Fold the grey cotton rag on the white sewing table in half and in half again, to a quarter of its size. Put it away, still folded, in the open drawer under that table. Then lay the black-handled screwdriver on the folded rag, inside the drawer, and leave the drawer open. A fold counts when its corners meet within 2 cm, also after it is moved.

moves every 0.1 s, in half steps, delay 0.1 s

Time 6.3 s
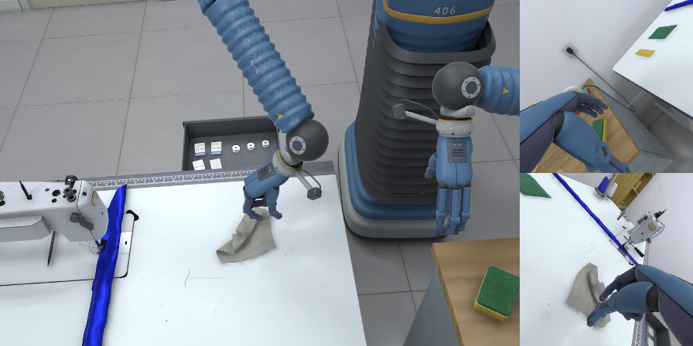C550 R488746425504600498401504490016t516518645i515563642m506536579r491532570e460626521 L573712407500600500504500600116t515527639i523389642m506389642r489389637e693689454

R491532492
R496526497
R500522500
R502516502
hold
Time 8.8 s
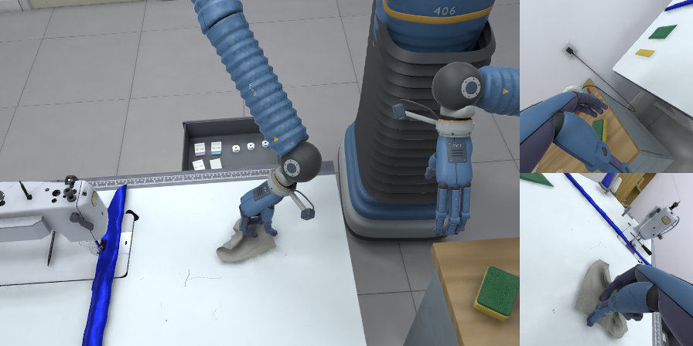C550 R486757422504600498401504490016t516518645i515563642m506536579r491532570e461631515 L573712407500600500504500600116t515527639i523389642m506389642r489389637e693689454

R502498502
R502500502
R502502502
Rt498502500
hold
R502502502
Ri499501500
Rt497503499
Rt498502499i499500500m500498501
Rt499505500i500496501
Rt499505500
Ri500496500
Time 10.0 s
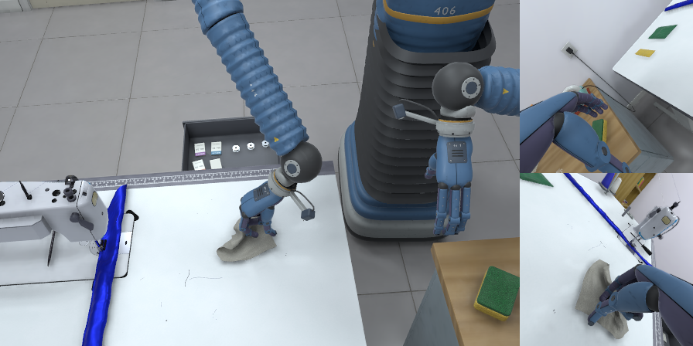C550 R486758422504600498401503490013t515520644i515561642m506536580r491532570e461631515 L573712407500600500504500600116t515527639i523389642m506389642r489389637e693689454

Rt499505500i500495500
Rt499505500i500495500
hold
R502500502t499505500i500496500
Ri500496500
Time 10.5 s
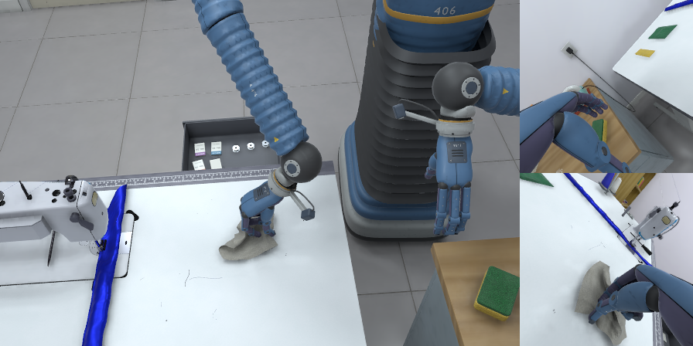C550 R486758422504600498401504490007t516523644i515555642m506535580r491532570e461631515 L573712407500600500504500600116t515527639i523389642m506389642r489389637e693689454

Rt499505500i500496500
Ri500496500
Ri500496500
R502502502i500496500
Ri500496500
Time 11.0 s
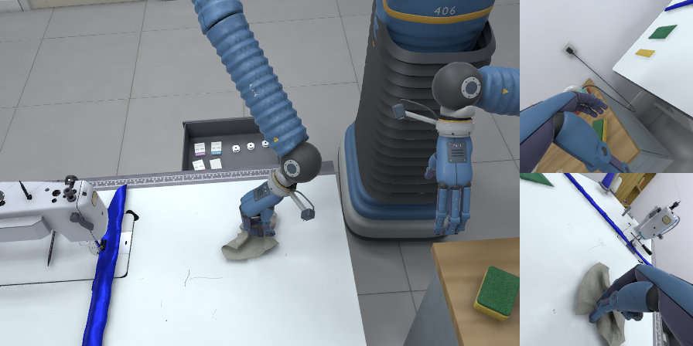C550 R486758422504600498401504490003t515524644i515548642m506535580r491532570e461631515 L573712407500600500504500600116t515527639i523389642m506389642r489389637e693689454

R502500502i500496500
Rt500505499i500496500
Ri500496500
R502502502t499505499
Rt499501500i500499500
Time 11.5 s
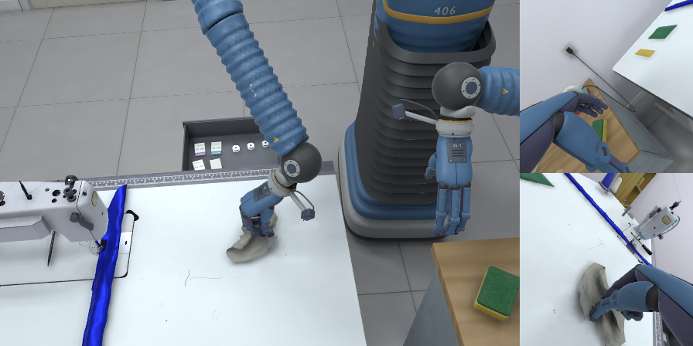C550 R486758422504600498401504490000t516526644i515543642m506535580r491532570e461631515 L573712407500600500504500600116t515527639i523389642m506389642r489389637e693689454

R502502502t500506500i501495498m501499499
R502500502t500512500i502490495m501500496r500500496
Rt500516499i502487493
R502500502m500500496r500500496
Rm500500496r500501496
hold
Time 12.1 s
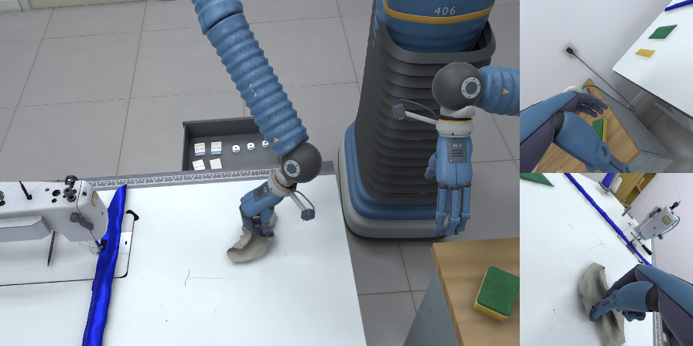C550 R486758422504600498401504490000t516527644i515543642m506536578r491532565e461631515 L573712407500600500504500600116t515527639i523389642m506389642r489389637e693689454

Rm501500496r500501497
R502502502r500501497
Rr500501497
Rr500501497
R502494502r500501498
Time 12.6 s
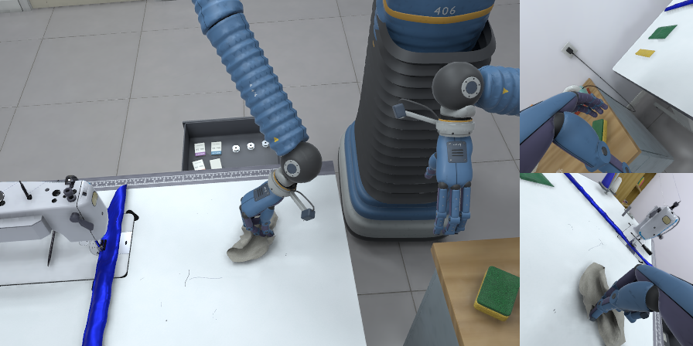C550 R486758422504600498401504490000t516527644i515543642m506536577r491534560e461631515 L573712407500600500504500600116t515527639i523389642m506389642r489389637e693689454

R502484502500500498500r500502498
R504472503501500494500
R508452503502502490500m500500496
R513436504501502486500
R525428507501502484500
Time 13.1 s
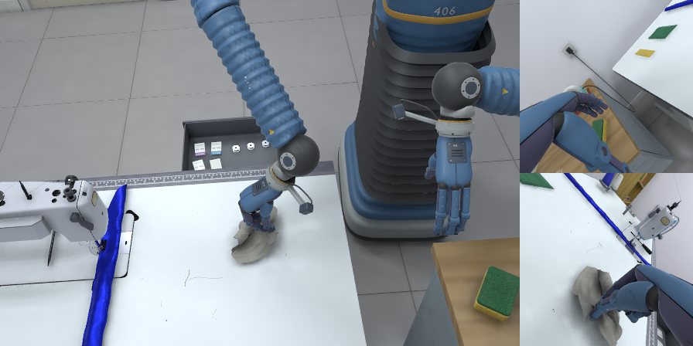C550 R487751422510600499401509491000t516527644i515543642m506536577r491536558e459630519 L573712407500600500504500600116t515527639i523389642m506389642r489389637e693689454

R539428507501502484500
R554430506503502484500m501500496
R560434505503504484500
R564436505501504484500
R564436505501504484500
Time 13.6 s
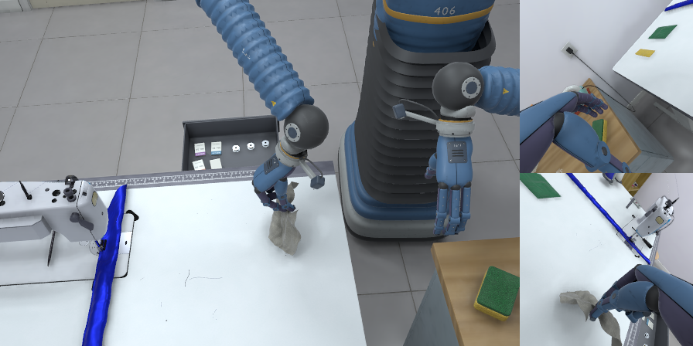C550 R500733423524597499403524494000t516527644i515543642m506536577r491536558e458625525 L574712406500600500504500600116t515527639i523389642m506389642r489389637e693689454

R562438505501504484500
R558442504501504486500
R544454506502504488500
R530468503501502492500
R516484503
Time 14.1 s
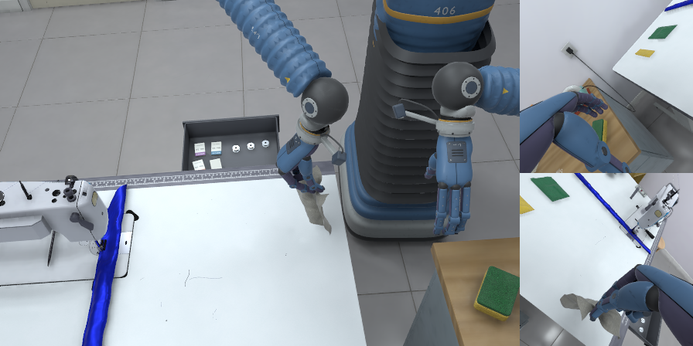C550 R515720424536593499407536497000t516527644i515543642m506536577r491536558e459620527 L573712407500600500504500600116t515527639i523389642m506389642r489389637e693689454

R508492501500500498500
hold
hold
hold
hold
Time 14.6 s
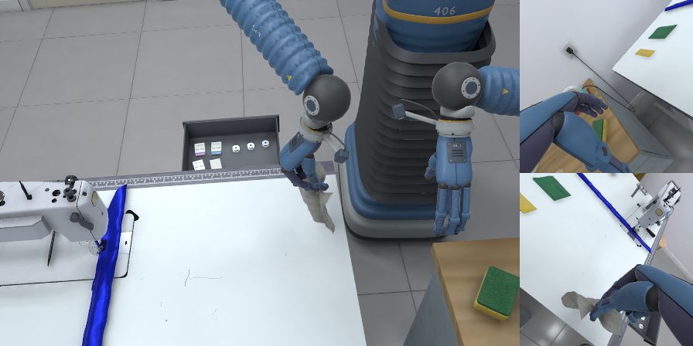C550 R516719424537593499407537497000t516527644i515543642m506536577r491536558e460620527 L573712407500600500504500600116t515527639i523389642m506389642r489389637e693689454

hold
hold
hold
hold
hold
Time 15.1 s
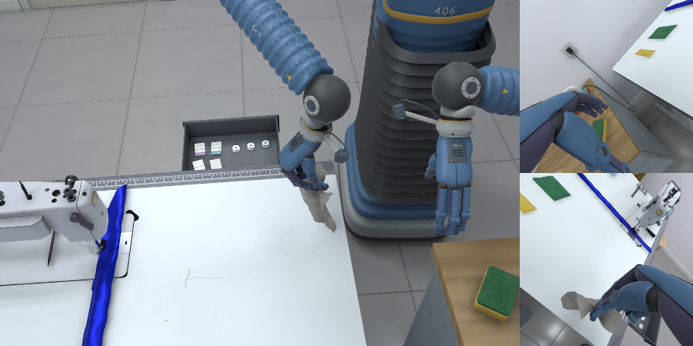C550 R516719424537593499407537497000t516527644i515543642m506536577r491536558e460620527 L573712407500600500504500600116t515527639i523389642m506389642r489389637e693689454

hold
hold
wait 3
R489508502498500498500
R473522501499500494500e475536502
R459536503500500490500
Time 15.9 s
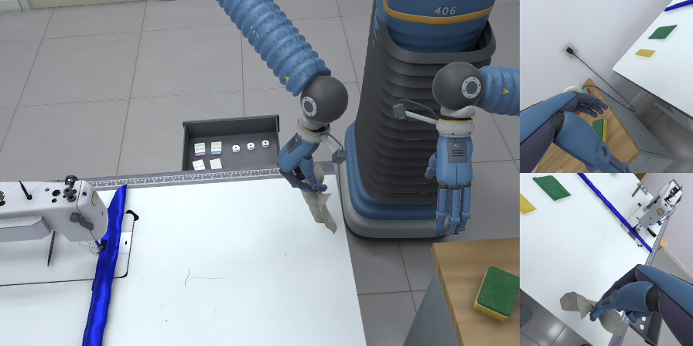C550 R514720424538592499408538497000t516527644i515543642m506536577r491536558e459621528 L574712407500600500504500600116t515527639i523389642m506389642r489389637e693689454

R453544502500500488500
R453544502500500488500
R453544500500500488500
R453540500500500488500
R455536502500500490500
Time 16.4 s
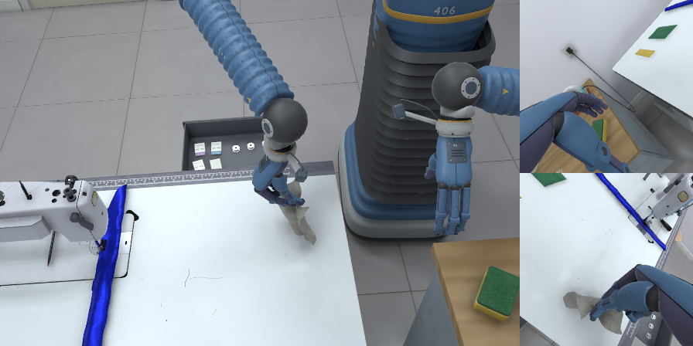C550 R502732424548588499413548497000t516527644i515543642m506536577r491536558e450632532 L573712407500600500504500600116t515527639i523389642m506389642r489389637e693689454

R455532500499502492500
R457530500499502492500
R457528500499500492500
R457530500499500492500
R457528500499500492500
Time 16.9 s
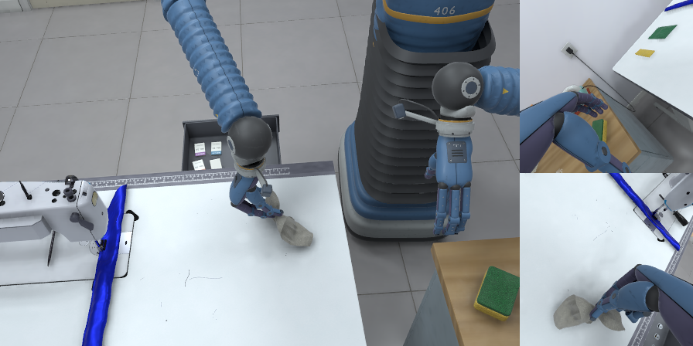C550 R490742423556583499417556498000t516527644i515543642m506536577r491536558e444642536 L573712407500600500504500600116t515527639i523389642m506389642r489389637e693689454

R457528500499500492500
R457528502499500492500
R457528502500500490500e487538502
R457528500500500490500e488540500
R457528500499500492500
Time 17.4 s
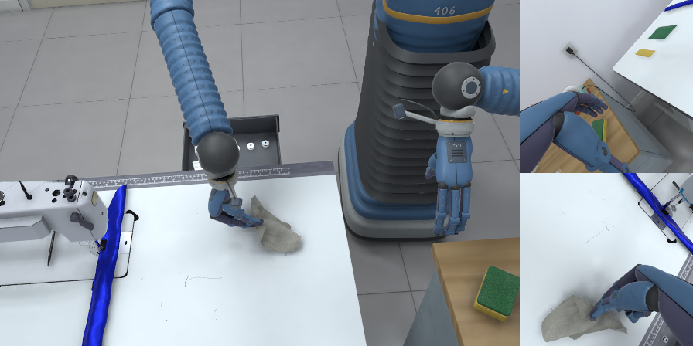C550 R479750423563578500422563498000t516527644i515543642m506536577r491536558e439650539 L573712407500600500504500600116t515527639i523389642m506389642r489389637e693689454

R462524499499500494500
R471520501499500494500
R486510501
R495498503
R502494502
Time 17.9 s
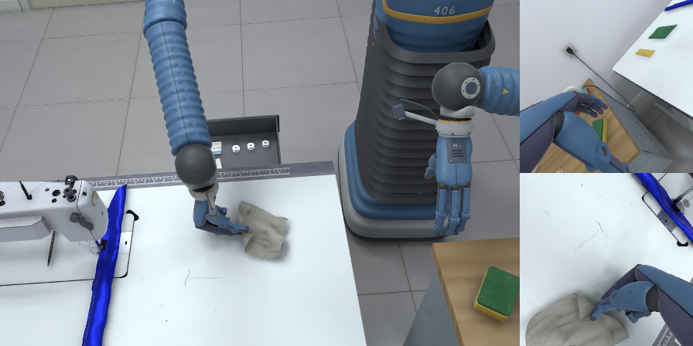C550 R471756423567574500426567497000t516527644i515543642m506536577r491536558e437656540 L573712406500600500504500600116t515527639i523389642m506389642r489389637e693689454

hold
hold
Rt500514499i503488494m500500497
Rt499506500i501499497m500499499r500498504
R502494502t499496501i500514500m500499501r500499508
Rt498490500i498520500m500498504r500496511
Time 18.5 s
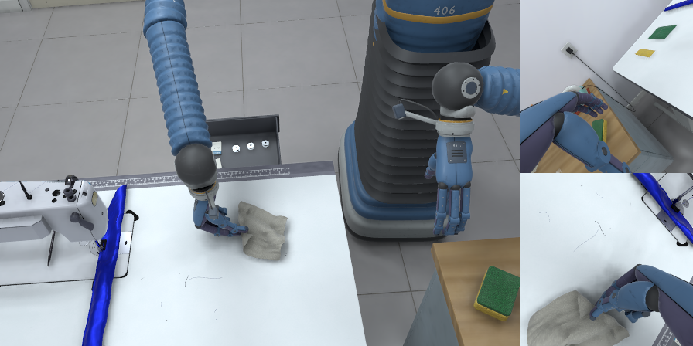C550 R471756423567574500426567497000t516528644i516545641m506536577r491535560e437656540 L573712407500600500504500600116t515527639i523389642m506389642r489389637e693689454

Rt498489500i499519501r500497509
Ri500509500
Ri500508502
Rt499499500i499508502
Ri499509502
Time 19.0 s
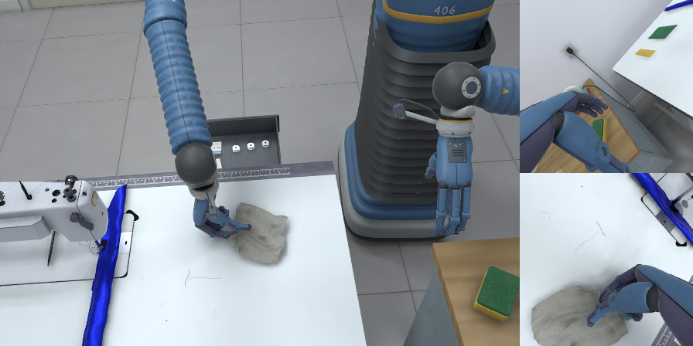C550 R471756423567574499426567497014t516518645i516560641m506534580r491531571e437656540 L574712407500600500504500600116t515527639i523389642m506389642r489389637e693689454

Ri499509502
Ri499510503
Ri499511503
R496496501i499512503
R486486501
R479474502499498504500i499512502
R485464503495492515500
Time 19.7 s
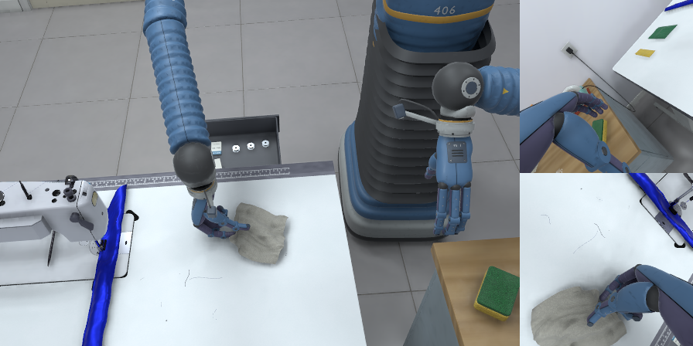C550 R470754423567574499426567497016t516519645i515566643m506534580r491531571e437656541 L573712407500600500504500600116t515527639i523389642m506389642r489389637e693689454

R496452501491486529500i500499500
R504442501489480541500i501493499
R506444501485470540500i501492499
R502462502481458527500i500495499
R498478502479450515500
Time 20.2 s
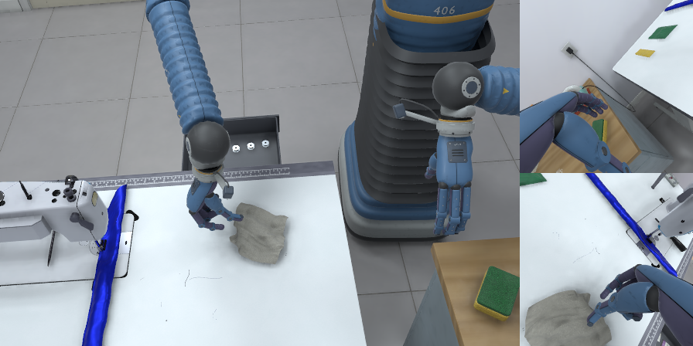C550 R466744423545589501413545479017t516519645i515567643m506534580r491531571e438647544 L574712407500600500504500600116t515527639i523389642m506389642r489389637e693689454

R496486501478448508500
R498484502476446508500e476540540
R499482504476446508500
R497482504476448508500
R498478502476448508500
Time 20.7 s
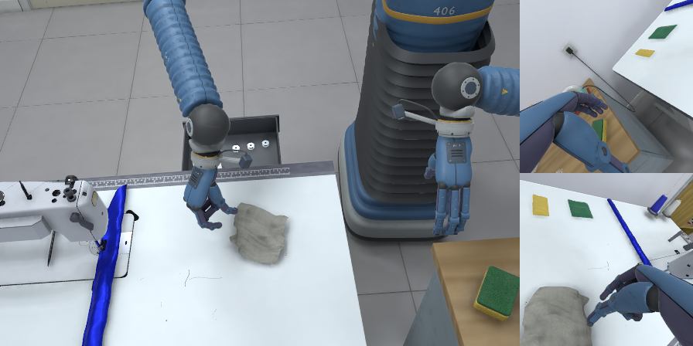C550 R465740423535594502431527433016t516519645i515565642m506534580r491531571e432655556 L573712407500600500504500600116t515527639i523389642m506389642r489389637e693690454

R495482503479448506500t499499499
R495484503481450507500m500501501
R495486503482456507500
R498488502485468503500
R500490502491480503500
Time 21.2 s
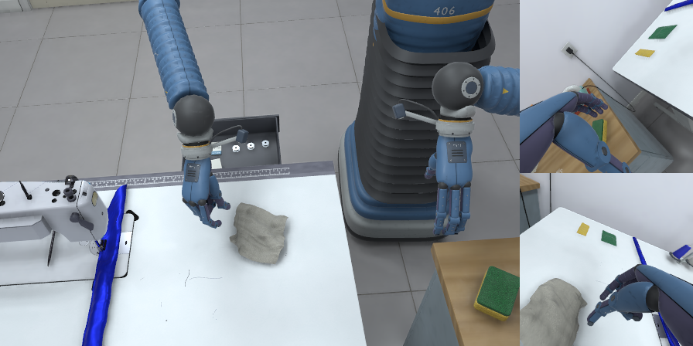C550 R463737423528596499468508406015t516520644i515565642m506535580r491531571e428664565 L573712407500600500504500600116t515527639i523389642m506389642r489389637e693690454

R500494502496490501500
hold
hold
hold
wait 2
R503496505
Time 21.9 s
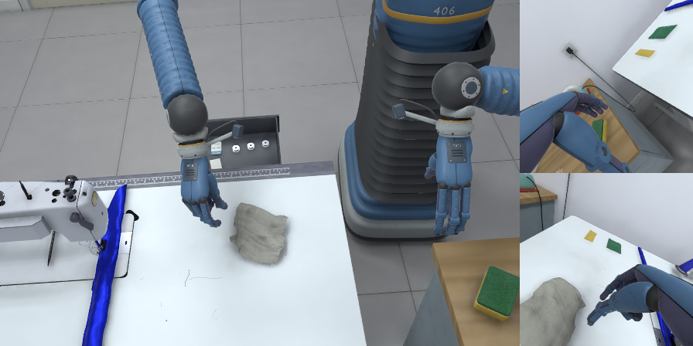C550 R462736422527596497477503403015t516520644i515565642m506535580r491531571e428666567 L573712407500600500504500600116t515527639i523389642m506389642r489389637e693690454

R505496505
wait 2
Rm500500501
hold
Li499500500m500504500
Li497500500m499532496r499515502
Li494500500m499561475r499552489
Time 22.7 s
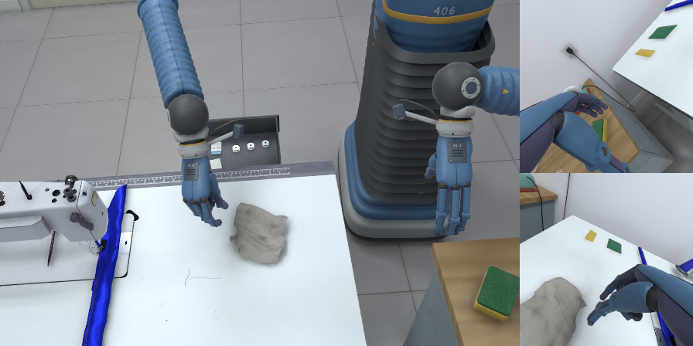C550 R463736423527596497477503403015t516520644i515565642m506534580r491531571e428666567 L573712407500600500504500600116t515527639i523389642m506390642r489389637e693690454

Li493500500m500564449r501575455
Lm501539447r503557437
Lr503522450
hold
Lm501500497r500500493
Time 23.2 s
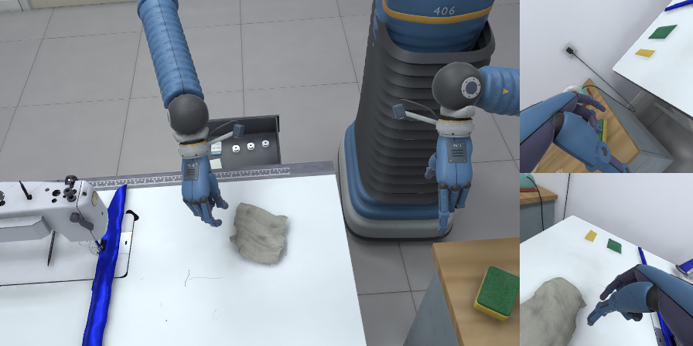C550 R463736423527596497477503403015t516520644i515565642m506534580r491531571e428666567 L573712407500600500504500600085t515527639i515389642m506465584r491469577e693690454

Lt500499500i500501500
R504496503500502500500 L489500504501502504500t500496502i500505500m500500499
R506498503500502498500 L472504507501506508500t500493503i500508500
R508502503498502498500 L449512511502510513500t500490502i500510500
R509504504497502495500 L428516514505514519500t500490501i500510500e460534499
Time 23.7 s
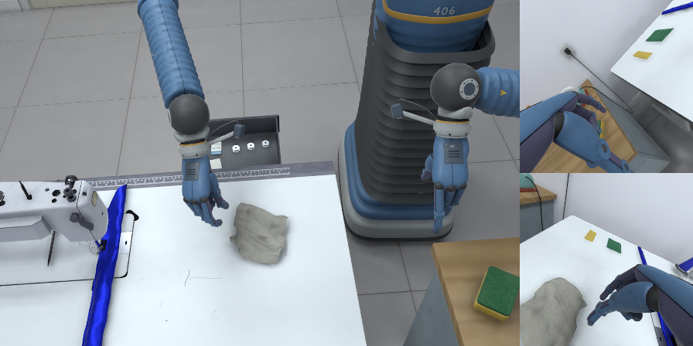C550 R463736423528596497476504403015t516520644i515565642m506534580r491531571e428666567 L570713407498600501506499600078t515523640i515394642m506466581r491469570e692691454

R511506504497504495500 L407524518506516525500t500492502i500510500e449546501
R513508504499506496500 L395528520507520530500t500490500i500510500e442556504
R517510507497506493500 L389532521507522532500t500490500i500510500e438566507
R519512507497506491500 L387536518506520534500t500490500i500510500e435570511
R519514507497506491500 L389542519506520534500i500511500e435570513
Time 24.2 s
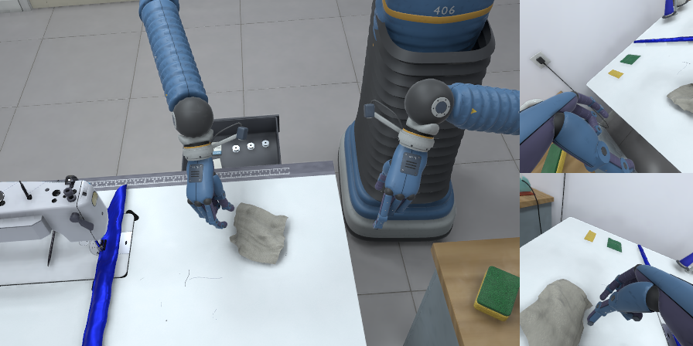C550 R466739423532595494473503404015t516520644i515565642m506534580r491531571e427667568 L544720412476597509522497597053t515506642i515411642m506466581r491469570e679703454

R521514506496506491500 L393544519507520532500t500494498i500511500
R521514506496506491500t499498499 L399546518504514521500t500494499i500511500
R519512506495506493500 L405544518502506511500t500495500i500510500e429504510
R517510507497506493500 L409546518t500493501i500506500e435452499
R515510507497506493500 L414548517t500491501i500505500e436428497
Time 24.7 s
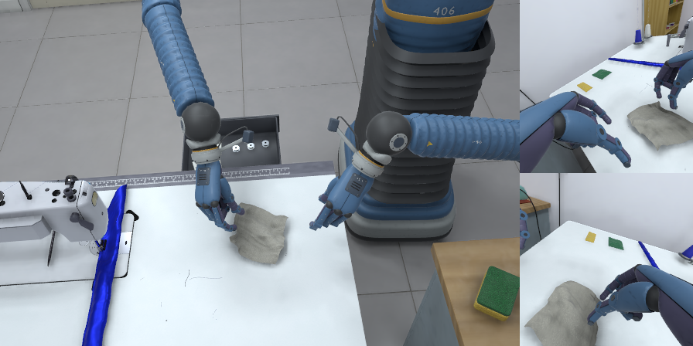C550 R471744424539591488467502405015t516520644i515565642m506535580r491531571e427670570 L514732417459589519537497593037t515499643i515429642m506465581r491469570e663715458

R513508506497504495500 L420550516t499489501i500504500e431432502
R511506504499504496500 L429548512t499488501e427460509
R509502504 L448538509t499497500i500504499m500501499e437492513
R508502503498502498500 L464526508i500501500m500501500
L483508503t499498500
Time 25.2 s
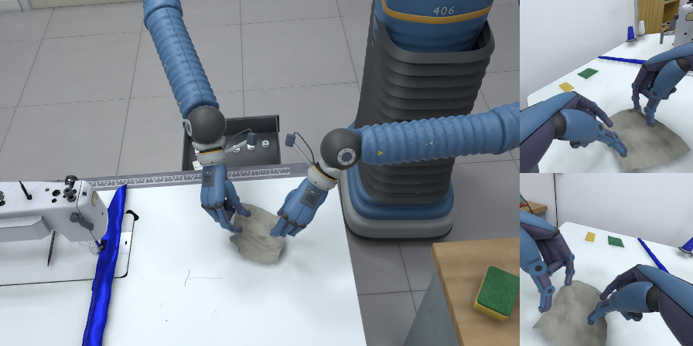C550 R474747425542589486464502407014t516521644i515565642m506535580r491531571e426672570 L494746420459589519537498593022t516487644i515435642m506464580r491469570e647702458

Lt499495500
R504494503
Lt499499500i500501500
L502498502t499497501i500504499m501501498r500499498
Lt499497500i500499500m500502500r500499500
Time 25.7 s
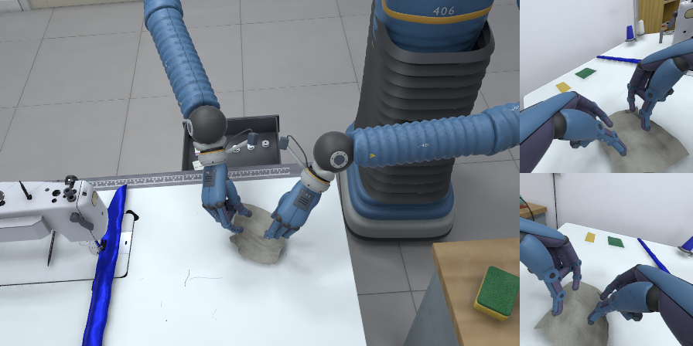C550 R475747425543589485463502407014t516521644i515565642m506535580r491531571e426672571 L491747420458589518536498593021t516486644i515436642m506464580r491469570e645703459

L502496502i500502499
L503492505t499497500i500502499m500501497r500500498
Lm501500496r500500496
Lt499497500m501500496
R502496502 Li500501500m500500496r500499497
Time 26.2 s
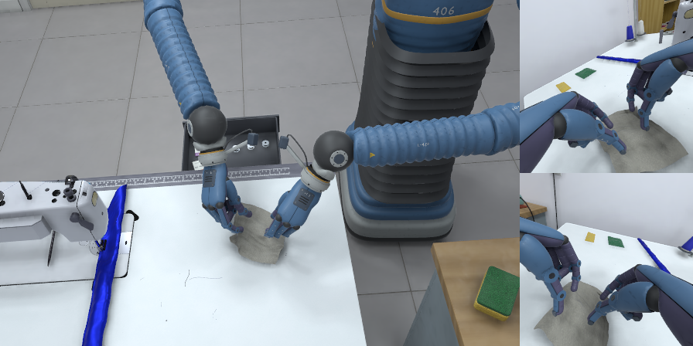C550 R475747424543589485463502407014t516521644i515565642m506535580r491531571e426672571 L491747421458589518536498593016t516483645i515439641m506464578r491468567e645703459

Lt499500499i500496501m500501501r500501504
R502500502 L502502500m500502503
R501508504 L502514500i500497501
R501520504 L502526500t498500500m500501501
R502530502 L502534500m500501501
R502532502 L502536500
